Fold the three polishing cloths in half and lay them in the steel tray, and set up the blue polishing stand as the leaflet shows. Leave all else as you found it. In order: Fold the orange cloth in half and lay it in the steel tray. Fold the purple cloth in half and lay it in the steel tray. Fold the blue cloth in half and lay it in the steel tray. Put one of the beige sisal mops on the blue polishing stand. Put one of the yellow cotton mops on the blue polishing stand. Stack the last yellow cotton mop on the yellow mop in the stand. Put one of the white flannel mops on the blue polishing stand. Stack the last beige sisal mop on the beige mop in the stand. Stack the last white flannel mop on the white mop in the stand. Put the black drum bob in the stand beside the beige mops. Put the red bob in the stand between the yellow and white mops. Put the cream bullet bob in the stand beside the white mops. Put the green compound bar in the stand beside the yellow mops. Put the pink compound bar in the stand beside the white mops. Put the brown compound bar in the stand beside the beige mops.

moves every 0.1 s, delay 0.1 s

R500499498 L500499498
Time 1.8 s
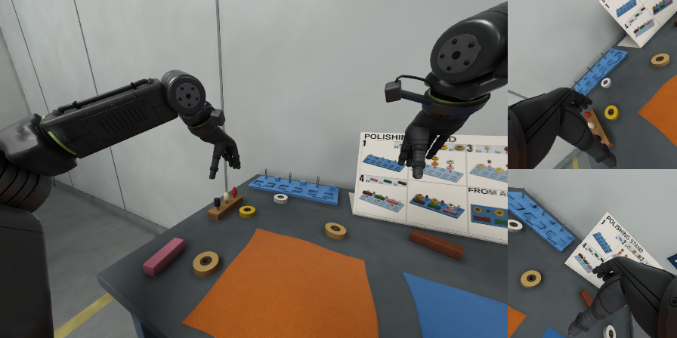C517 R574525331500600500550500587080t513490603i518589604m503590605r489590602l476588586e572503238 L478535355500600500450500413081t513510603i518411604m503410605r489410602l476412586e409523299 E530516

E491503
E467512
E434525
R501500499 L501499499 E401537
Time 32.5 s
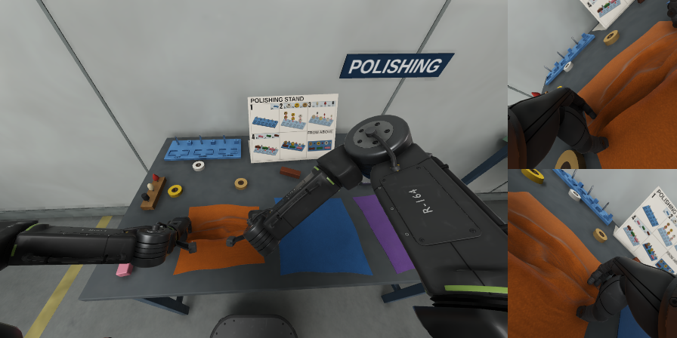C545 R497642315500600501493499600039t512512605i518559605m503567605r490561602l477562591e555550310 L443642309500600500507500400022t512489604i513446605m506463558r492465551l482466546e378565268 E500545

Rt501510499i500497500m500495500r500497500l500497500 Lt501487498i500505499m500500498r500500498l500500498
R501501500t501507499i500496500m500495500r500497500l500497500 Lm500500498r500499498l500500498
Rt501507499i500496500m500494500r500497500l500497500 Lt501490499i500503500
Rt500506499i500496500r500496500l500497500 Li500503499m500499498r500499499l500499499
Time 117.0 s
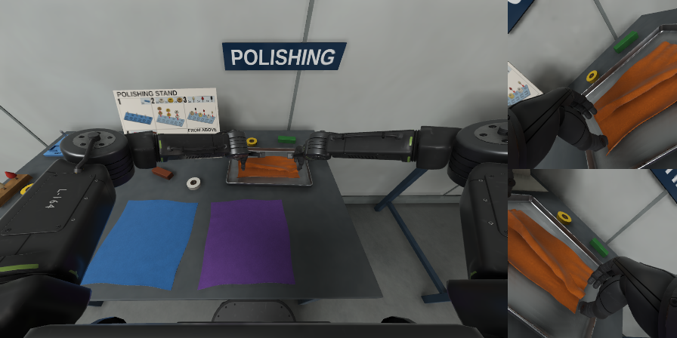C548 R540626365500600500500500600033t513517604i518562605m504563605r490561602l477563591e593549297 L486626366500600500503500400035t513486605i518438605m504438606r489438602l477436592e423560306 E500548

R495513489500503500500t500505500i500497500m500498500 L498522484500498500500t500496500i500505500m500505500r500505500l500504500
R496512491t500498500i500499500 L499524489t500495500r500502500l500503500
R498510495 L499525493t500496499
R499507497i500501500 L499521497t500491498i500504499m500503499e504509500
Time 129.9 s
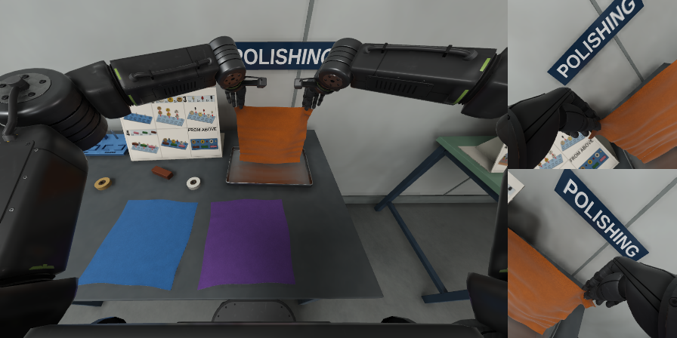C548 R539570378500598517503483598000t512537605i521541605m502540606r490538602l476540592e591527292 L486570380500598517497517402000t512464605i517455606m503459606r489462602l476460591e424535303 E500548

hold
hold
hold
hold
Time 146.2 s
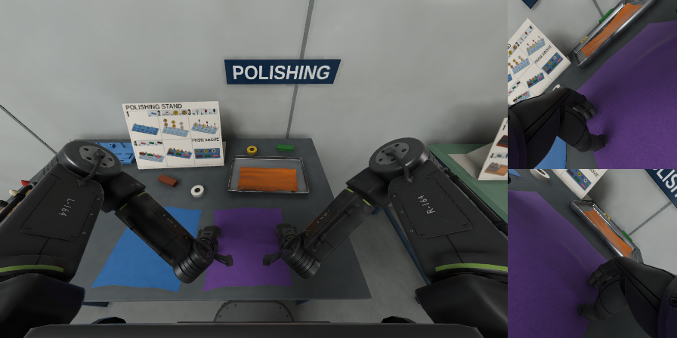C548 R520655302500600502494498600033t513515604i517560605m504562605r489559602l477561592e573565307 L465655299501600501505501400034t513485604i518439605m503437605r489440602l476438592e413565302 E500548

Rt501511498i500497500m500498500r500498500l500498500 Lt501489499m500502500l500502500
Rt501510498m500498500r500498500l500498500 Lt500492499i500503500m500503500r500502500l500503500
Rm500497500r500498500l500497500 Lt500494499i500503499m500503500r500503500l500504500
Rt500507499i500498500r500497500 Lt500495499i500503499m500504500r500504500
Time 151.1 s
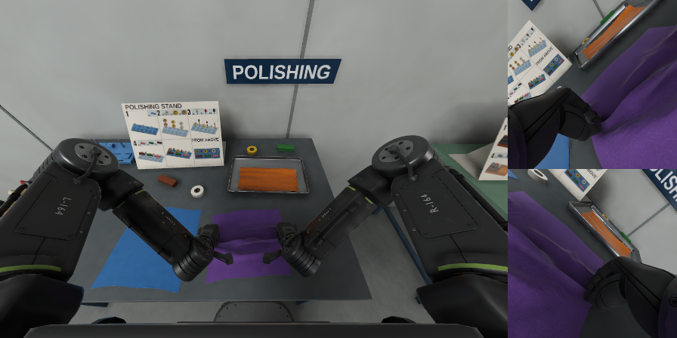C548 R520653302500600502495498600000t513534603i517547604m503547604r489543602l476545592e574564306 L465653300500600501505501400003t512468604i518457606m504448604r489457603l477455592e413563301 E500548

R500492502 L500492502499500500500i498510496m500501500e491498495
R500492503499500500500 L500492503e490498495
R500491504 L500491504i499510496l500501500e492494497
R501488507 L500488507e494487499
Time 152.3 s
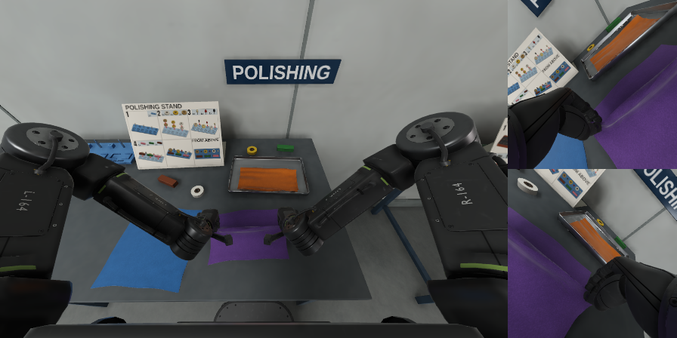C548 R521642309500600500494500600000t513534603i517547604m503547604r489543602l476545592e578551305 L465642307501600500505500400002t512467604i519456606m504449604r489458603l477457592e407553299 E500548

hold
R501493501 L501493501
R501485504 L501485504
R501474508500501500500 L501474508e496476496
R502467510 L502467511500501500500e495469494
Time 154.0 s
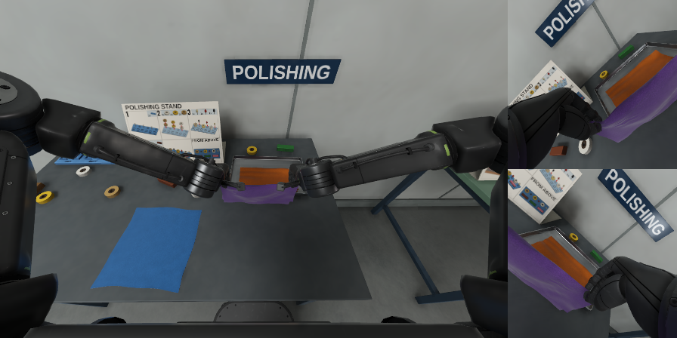C548 R530615335500600508499492600000t513534603i517547604m503547605r489543602l476545592e596538293 L474615334500600508501508400002t512467604i519456606m504449604r489458603l477457592e410532297 E500548

R511496535505501500500e507513498 L511495537505501500500
R511496535505501500500 L510497537505501500500
R510497535506501500500 L510498537506501499500
R509499535506501500500 L508499537507501499500
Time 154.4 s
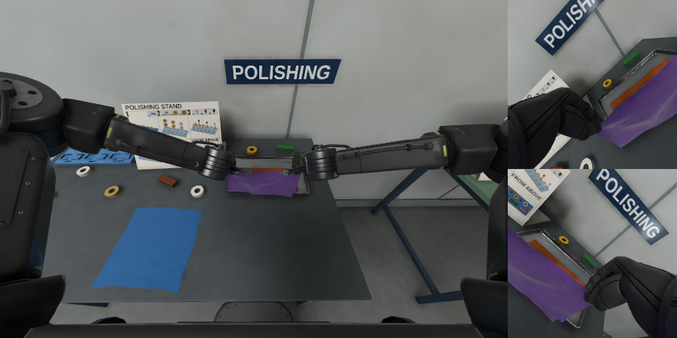C548 R534614348500599513500487599000t513535603i517547604m503547605r489543602l476545592e598542292 L478614348500599513500513401002t512467604i519456606m504449604r489458603l477457592e414535300 E500548

R507500536506501500500 L507500537507500499500e514510508
R505500536506500500500 L506501538506500500500e516509508
R505501536506500500500 L505502538506500500500e517510508
R505501537506501500500 L505502538506501500500e517512508
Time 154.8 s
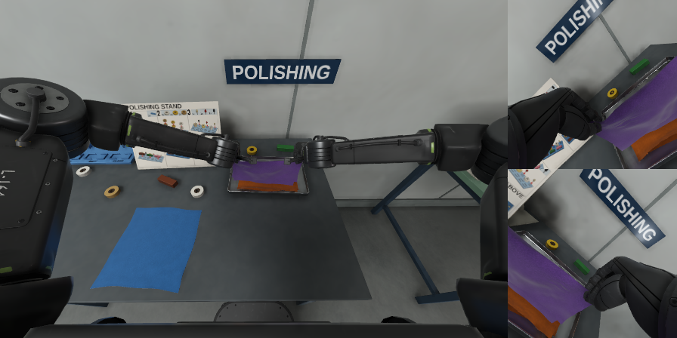C548 R537614361500598520501480598000t513535603i517547604m503547605r489543602l476545592e596544294 L481613361501598520499520402001t512467604i519456606m504449604r489458603l477457592e419538303 E500548

R505501537506501500500 L505502538506501500500e518513508
R505501537506501499500 L505502538506501500500e518513507
R504501537506500499500 L504502538506500499500e519515507
R504502536506500500500 L504502537506500499500
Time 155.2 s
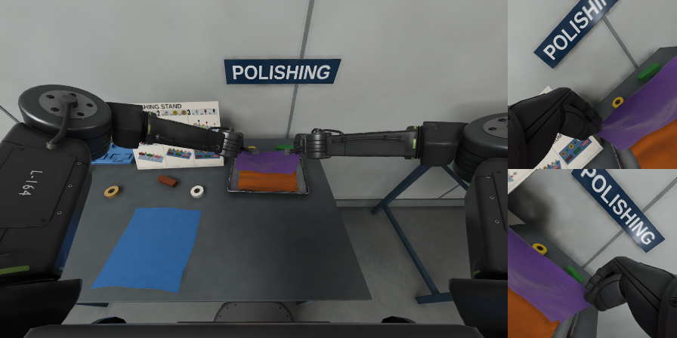C548 R538614374501597526501474597000t513535603i517547604m503547605r490543602l476545592e592546297 L483614375500597526498526403001t512467604i519456606m504449604r489458603l477457592e425541305 E500548

R504501534506500500500e483509511 L504502534506500500500e517521506
R504501530505501500500e484509510 L504501530505500500500e514525505
R503500523504501500500e486507509 L503501524504500500500e511524503
R501500517504500500500e488507507 L501501518504500500500e509520503
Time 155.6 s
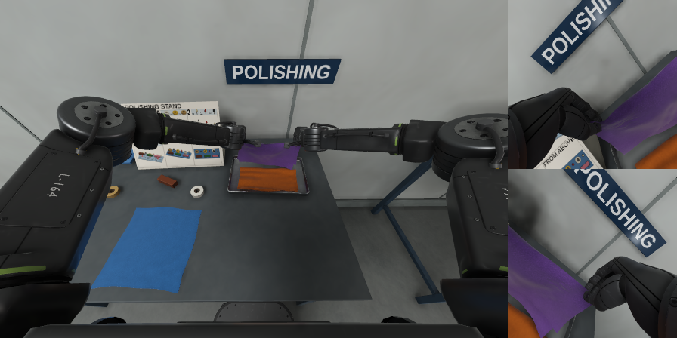C548 R540615387501595531502469595000t513535603i517547604m503547605r490543602l476545592e587549300 L484615388501595531498531405001t512467604i519456606m504449604r489458603l477457592e431547307 E500548

R500499509 L500501510e506512501
Le504508501
hold
R499499499
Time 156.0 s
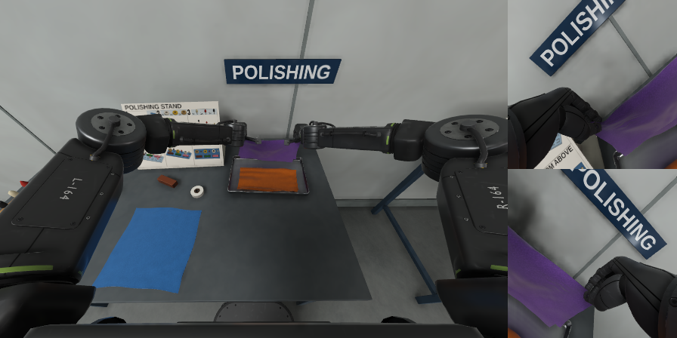C548 R541615391501594534502466594000t513535603i517547604m503547605r490543602l476545592e585550301 L485615393501594534498534406001t512467604i519456606m504449604r489458603l477457592e433552308 E500548

hold
hold
hold
hold
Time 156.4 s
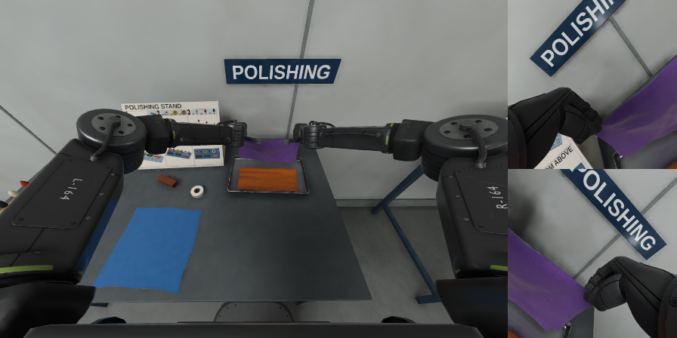C548 R541615392501594534502466594000t513535603i517547604m503547605r490543602l476545592e585550302 L485615393501594534498534406001t512467604i519456606m504449604r489458603l477457592e433552308 E500548

hold
hold
hold
hold
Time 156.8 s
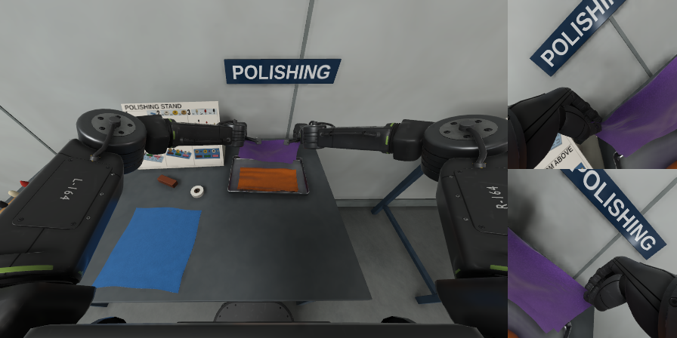C548 R541615392501594534502465594000t513535603i517547604m503547605r490543602l476545592e585550302 L485615393501594534498534406001t512467604i519456606m504449604r489458603l477457592e433552308 E500548

R500501502 L500502499
R500503505 L500506499
R500506507 L500512498
R500509507 L499515496
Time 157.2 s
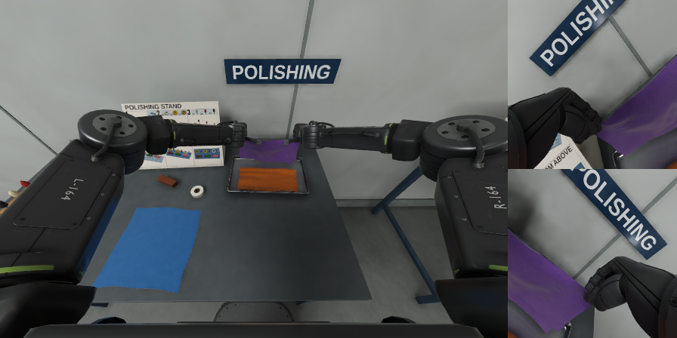C548 R541616393501594534502466594000t513535603i517547604m503547605r490543602l476545592e584551302 L485616393501594534498534406001t512467604i519456606m504449604r489458603l477457592e433553308 E500548

R500512502 L499516494
R500514496 L499515491
R500514490501500500500 L499514489501500500500
R500514487502500500500 L499513488502500500500
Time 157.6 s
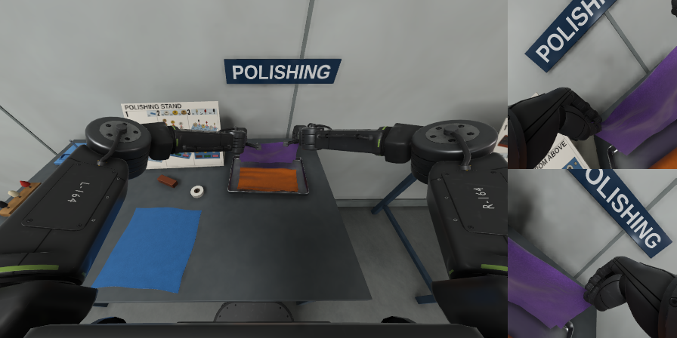C548 R541620394501594534502466594000t513535603i517547604m503547605r490543602l476545592e583554303 L485622392501594534498534406001t512467604i519456606m504449604r489458603l477457592e433556308 E500548

R499513486503500500500 L499513487503500500500
R499514485503500500500 L499513487503500500500
R499513485503500500500 L499512487503500499500
R499513484503500500500 L499512488503500499500e498509499
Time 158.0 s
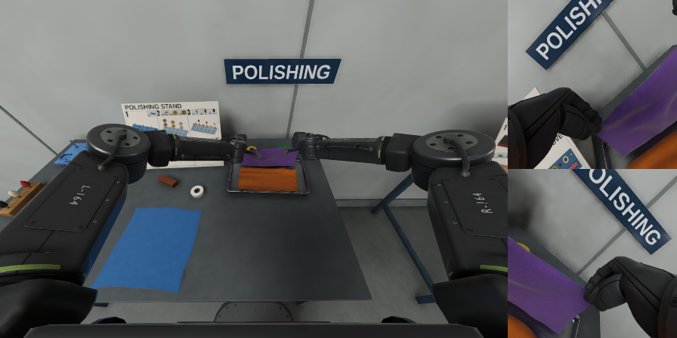C548 R541625390501593537502463593000t513535603i517547604m503547605r490543602l476545592e585558302 L485626388501593537498537407001t512467604i519456606m504449604r489458603l477457592e431560307 E500548

R499513484503500500500 L499512487503500500500e499507499
R499513484503500500500 L499512487503500500500
R499512485503500500500e502509498 L499512487
R499513485 L499512487502500500500
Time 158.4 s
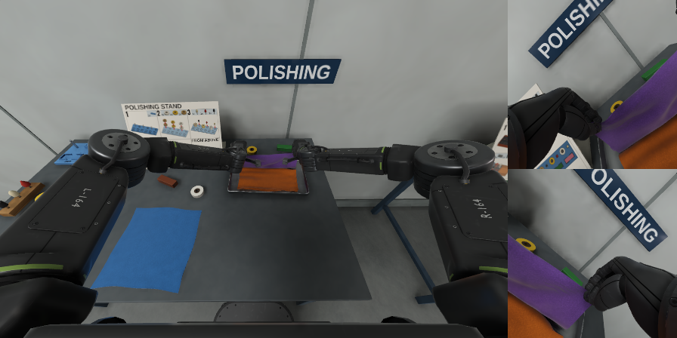C548 R541630385501592540502460592000t513535603i517547604m503547605r489543602l476545592e588562300 L485631384501591540498540409001t512467604i519456606m504449604r489458603l477457592e430562307 E500548

R499512485502500500500 L499511487502500500500
R499513484502500500500 L499511486503500500500
R499513484503500500500 L499511486
R499512484 L499511486503501500500
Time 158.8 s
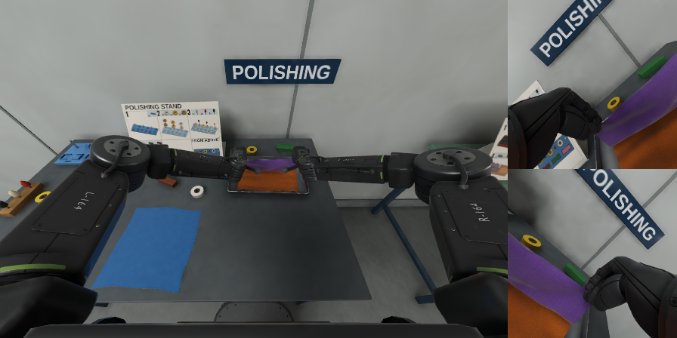C548 R541634380501590543502457590000t513535603i517547604m503547605r490543602l476545592e589565298 L485635380501590543498543410001t512467604i519456606m504449604r489458603l477457592e428565306 E500548

R499512484502500500500 L499512486
R499512485502500500500 L499512486503500500500
R499513484503500500500 L499511486
R499512484e500509498 L499511486502500500500e500508498
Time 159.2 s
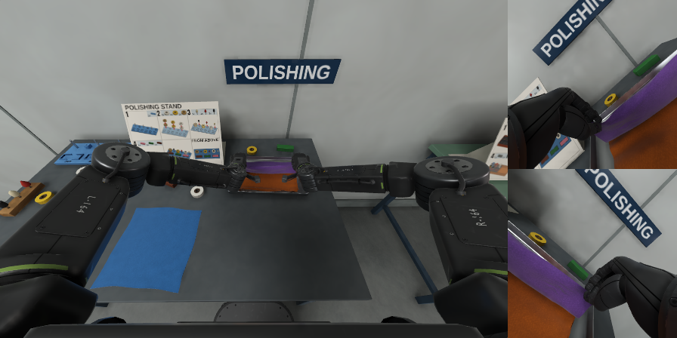C548 R540639375501589545502455589000t513535603i517547604m503547605r490543602l476545592e591569297 L485639376501589545498545411001t512467604i519456606m504449604r489458603l477457592e427569305 E500548

R499511483502500500500 L499511485502500500500e501506499
R499510484502500500500 L499510485502500500500
R499511483 L499510485502500499500
R499511483502500500500 L499510485
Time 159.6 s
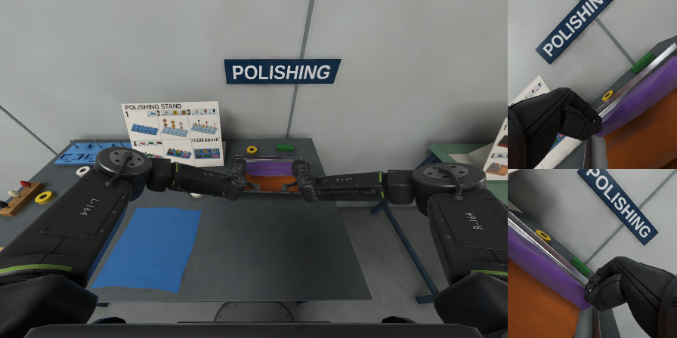C548 R540643370501588548502452588000t513535603i517547604m503547605r490543602l476545592e592572295 L485643371501588548498548412001t512467604i519456606m504449604r489458603l477457592e427571305 E500548

R499510483 L499510484502500500500
R499510483502500500500 L499510484
R499509484 L499509485
R499508486 L499508487
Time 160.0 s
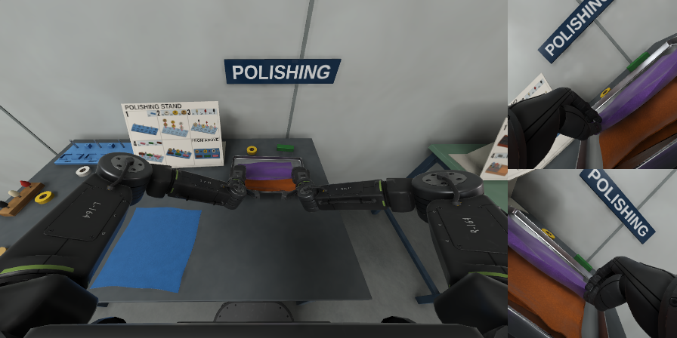C548 R540646365501587549502451587000t513535603i517547604m503547605r490543602l476545592e593575294 L484647366501587550498550413001t512467604i519456606m504449604r489458603l477457592e426575304 E500548

R499506488e498504500 L499506489
R499504491 L499505491
hold
hold
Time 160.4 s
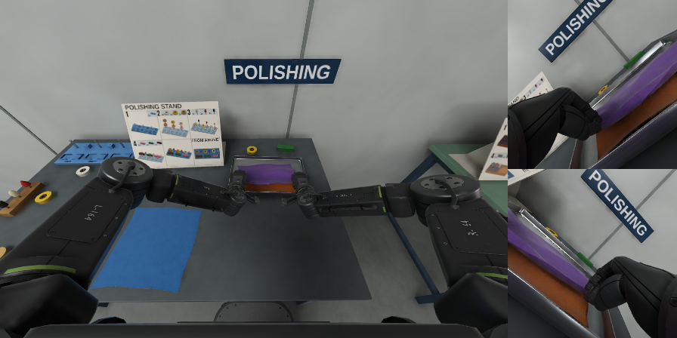C548 R540649361501587550502450587000t513535603i517547604m503547605r490543602l476545592e594577293 L484649363501587550498550413001t512467604i519456606m504449604r489458603l477457592e425577303 E500548

Le498504498
hold
L499499499
hold
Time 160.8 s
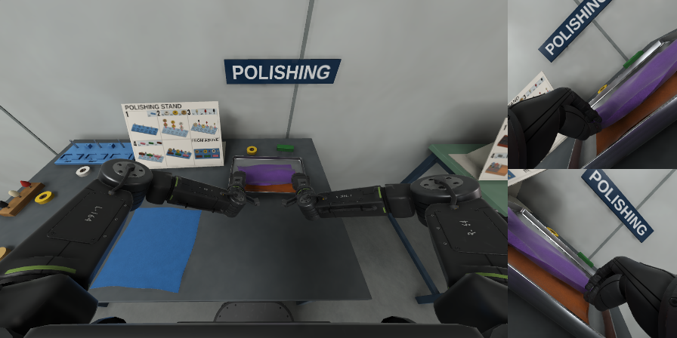C548 R540649360501587550502450587000t513535603i517547604m503547605r490543602l476545592e593577293 L484650362501587550498550413001t512467604i519456606m504449604r489458603l477457592e425578302 E500548

hold
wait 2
R500499498499500500500t501506498i500497499m500499499r500501500l500501500 L500498498499500500500t501490496i498508497r500499500l500498500
R500498498497500500500t500499500i500501500m500503500r500506500l500505500 L500498498498500500500t501498499i499500499m500498501r500494500l500496500
R500497498496500500500t500491502i500506501m500507501r500509500l500511500 L499497498496500500500t500507500i499490500m500496501r500492500l499489500
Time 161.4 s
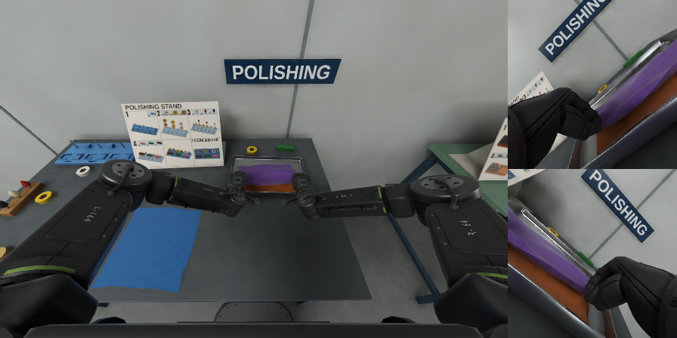C548 R540649360501587549502451587000t513535603i517547604m503548604r489544602l476545592e594577293 L484649362501587549498549413002t512467604i519456606m504449604r489458603l477456592e425578302 E500548

R499496498495500500500t500488502i500508501m500508501r500507499 L499496498496500500500t501510500i499488500m500496501r500489500l500490500
R499492497494500500500r500508500 L499492497494500500500t500511501i499489500r501493499
R499488494491500500500m500502500l501504500 L500488495491500500500t500506500i500495499r500494500l501494500
R500482490488500500500 L499482490487500500500t500502500l500496500
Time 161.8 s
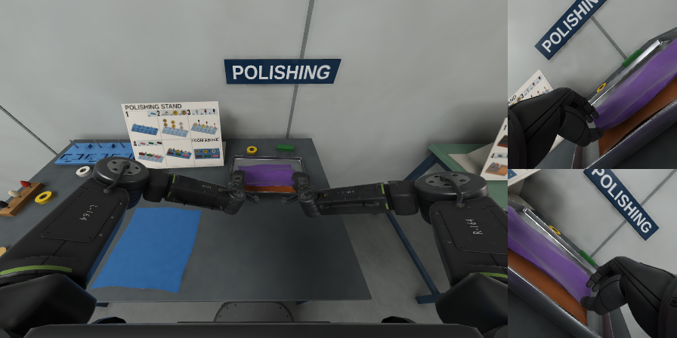C548 R540648359501590544502456590019t513524605i517555605m503556605r489554602l476556592e594575293 L484648361501590544498544410019t513476604i517445606m504445605r490447602l477446592e424576303 E500548

R500477485485500500500 L499477485485500500500e491472504
R499475481484500500500e510470499 L499476480484500501500r500499500
R498476477483500500500e508471499 L499477477483500501500
R497479474484500500500e506473499 L497479474483500501500
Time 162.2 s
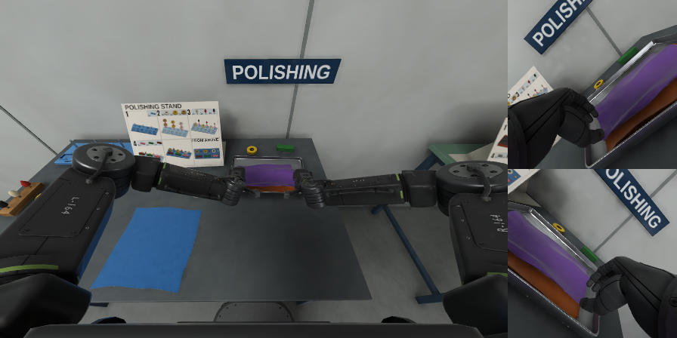C548 R540641354501596528502472596020t513523605i517556606m503555605r489556602l477558592e598566293 L484641356501596528498528404020t513477604i518444605m504444605r489444602l477442592e420568304 E500548

R496482472484500500500e504477499 L496481473484501500500
R493485471487500500500e503483499 L494484471487501500500
R490487471489500500500e501488500 L491487471490500501500
R488491471492500500500e500491501 L488491470492500501500
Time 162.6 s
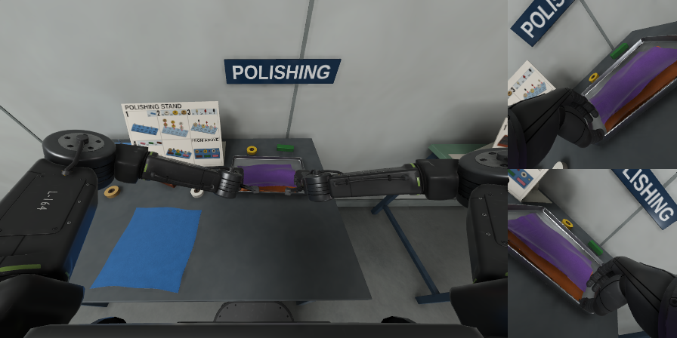C548 R538635344501599511502489599020t513523605i517556606m503555605r489556602l477558592e600558292 L483635346501599511497511401020t513477604i518444605m504444605r489444602l477442592e416559303 E500548

R486493471493500500500 L486494471493500501500
R485496473495500500500 L486497473494500500500
R486497476495500500500 L487498476495500500500
R488498481 L490498480
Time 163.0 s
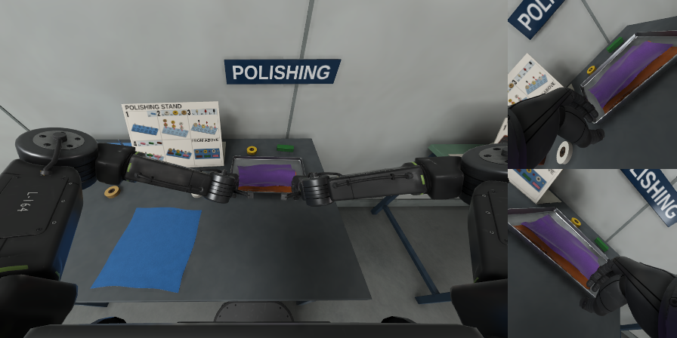C548 R534633335500600503502497600020t513523605i517556606m503555605r489556602l477558592e600556292 L479633336501600503497503400020t513477604i518444605m504444605r489444602l477442592e411557301 E500548

R491499485497500500500 L492498485497500500500
R495499490 L496499490
hold
hold
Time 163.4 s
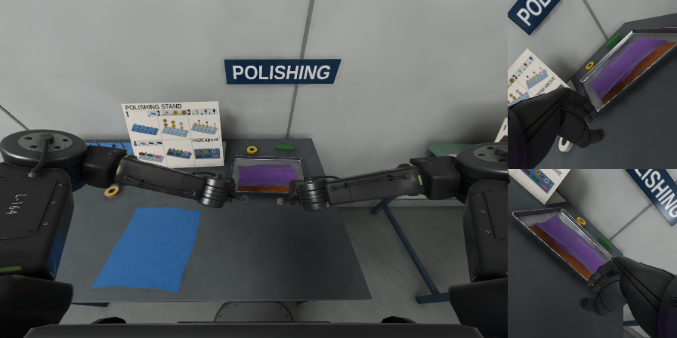C548 R531633330500600500502500600020t513523605i517556606m503555605r489556602l477558592e599557293 L476633332501600500497500400020t513477604i518444605m504444605r489444602l477442592e407556299 E500548

L500499499
hold
R500500500t500504500i500496500m500497500r500497500l500497500
R500501508t500506500i500494500m500495500r500495500l500495500
R501502517501500500500t499506500i500494500m500495500r500495500l500495500
R503503529502500500500t499506500i500494500m500495500r500495500l500495500e494499505
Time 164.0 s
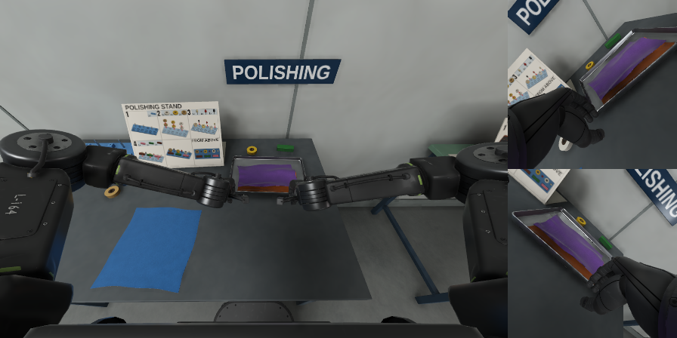C548 R531633331501600500502500600014t513526605i517553606m503553605r489554602l477555592e598557294 L476633332501600500497500400020t513477604i518444605m504444605r489444602l477442592e407556299 E500548

R504504538503500500500t500503499i500497499m500499500r500496500l500496500e493499506
R505504544504500500500t501508497i500495498m500498499e489501508
R505504545504500500500t500501500i500499500m500498500e489503508
R505505545504500500500e487504509
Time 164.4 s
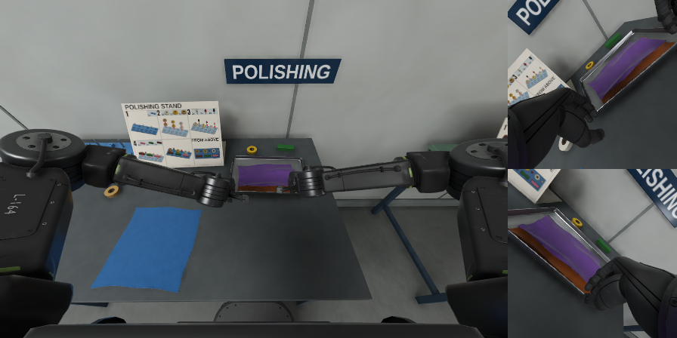C548 R532634343501600502502498600003t513532604i517546605m503549605r489548602l477550592e596556295 L476632332501600500497500400020t513477604i518444605m504444605r489444602l477442592e407556299 E500548

R505505545504500500500e485504510
R506505546505501500500e484505510
R506505546505501500500e483506510
R505505545505500500500e482508510
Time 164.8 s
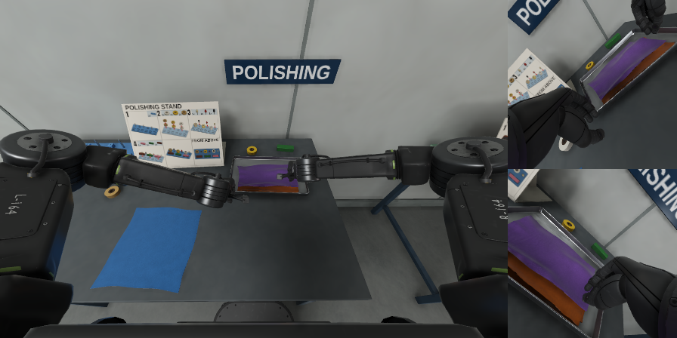C548 R534637359501600506502494600003t512531605i517547606m503547605r489548602l477549592e591558298 L476633331501600500497500400020t513477604i518444605m504444605r489444602l477442592e407556299 E500548

R505505545505500500500e479511511
R505507545e475511512
R505510544e471512512
R505515542
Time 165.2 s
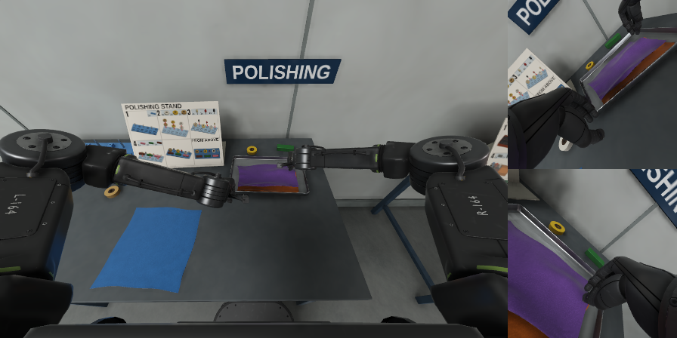C548 R536639375501599511503489599003t512531605i517547606m503547605r489548602l477549592e584560302 L476633331501600500497500400020t513477604i518444605m504444605r489444602l477442592e407556299 E500548

R505519540
R504523534
R503524526
R502523515
